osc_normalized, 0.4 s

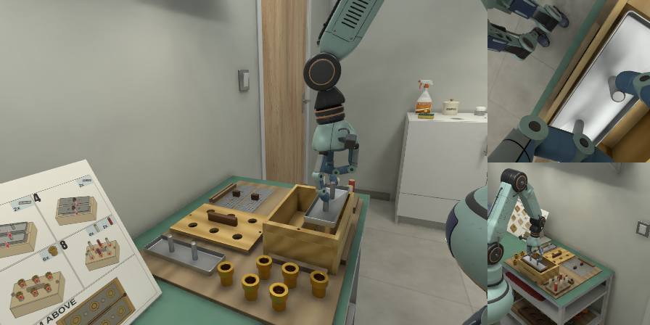R 287 158 156, -20 -6 -98, 94 28 -21, 74, tips 0 27 97, 47 28 148, -47 27 147. Base. Camera 42 701 399, 68 -66 -30, -71 -71 -5

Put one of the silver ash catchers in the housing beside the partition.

[0.003, 0.007, -0.053, -0.003, 0.029, 0.013, 0.17, 0.000, 0.000, 0.000, 0.000, 0.000, 0.000, 0.000, 0.000, 0.000, 0.000, 0.000, 0.000]
